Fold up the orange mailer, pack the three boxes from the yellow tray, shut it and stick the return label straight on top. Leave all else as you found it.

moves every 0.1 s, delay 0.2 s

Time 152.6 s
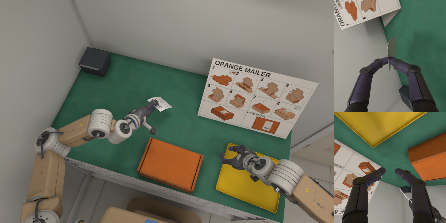C566 R560738311474584548415503448021t500481646i500518647e615669238 L490727355547557567458582460000t500503644i500493645e405701309

L546496469496507503500e541463507
L546495469496507502500e542463501
L546494469496508502500e541470497
L545495469496508503500e543481492
L544495470496507503500e543490490
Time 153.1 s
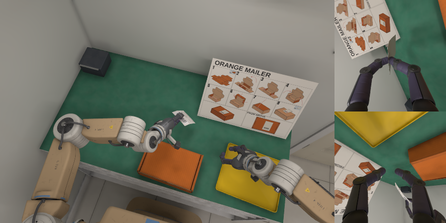C566 R560737311474584548415503448021t500481646i500518647e615669238 L515725339552563558449577461000t500503644i500493645e427683313

L539496473497506502500e537494489
L530496479498505501500e527495491
L519497485498504501500t500475483
L508498492499502500500
hold
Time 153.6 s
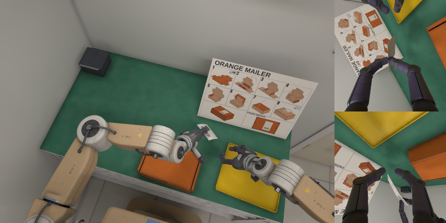C566 R561738311474584548415503448021t500481646i500518647e615669238 L537724325555569548441572463000t500503644i500493645e447676308

hold
hold
L499498499
hold
hold
R498498500
